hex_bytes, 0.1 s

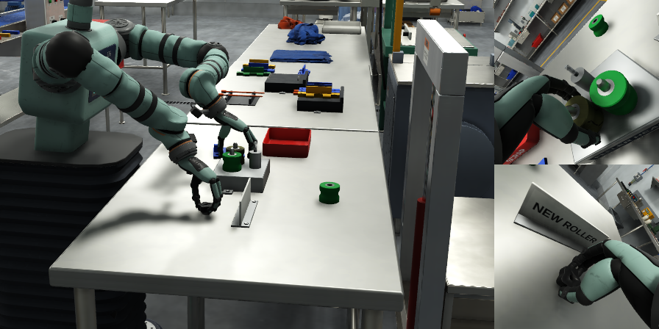R -87 583 1514, 0 100 0, 80 -1 -61, 27, tips 13 17 104, 20 58 105, 5 56 105. L -24 538 1767, 0 100 0, -100 0 -1, 59, tips 13 -3 105, 20 -75 105, 5 -75 105. Base. Camera 603, 0 31 95, 100 -1 0

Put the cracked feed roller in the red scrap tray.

800800800800800800D987F48027F680080080080080080080080080080080080061F800800800800800800800800800800800800
